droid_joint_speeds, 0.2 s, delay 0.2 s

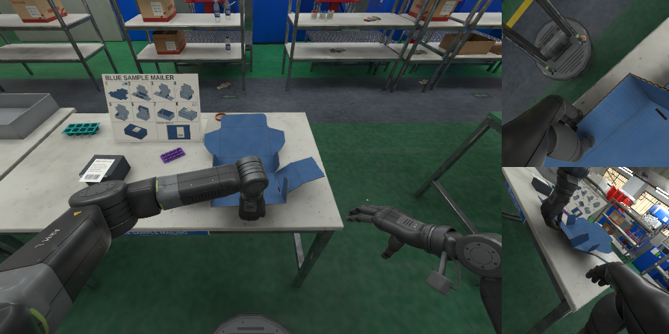R joints -23 35 26 128 70 -67 -32, 324 -310 919, 20 14 -97, 78 57 24, 96, tips 15 -12 123, 21 106 124, 4 107 125, -13 107 122, -28 104 102. L joints 63 14 -83 91 55 -87 -109, 465 7 870, 72 -6 -69, 69 -5 72, 0, tips 16 -40 124, 22 -52 125, 4 -52 125, -12 -50 122, -27 -51 109. Torso joints 354. Base. Head 0 46. Camera 74 -2 1446, 69 0 -72, 0 -100 0

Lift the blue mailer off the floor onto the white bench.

[0.00, 0.00, 0.00, 0.00, 0.00, 0.00, 0.00, 0.00, 0.000, 0.000, 0.000, 0.000, 0.000, 0.000, 0.000, 0.000, 0.000, 0.000, 0.000, 0.000, 0.000, 0.000, 0.000, -0.07, -0.02, -0.05, -0.09, -0.07, 0.10, -0.02, 1.00, 0.000, 0.000, 0.000, 0.000, 0.000, 0.000, 0.000, 0.000, 0.000, 0.000, 0.000, 0.000, 0.006, 0.002, -0.003, 0.000, 0.000, 0.000, 0.00, 0.00, 0.00]
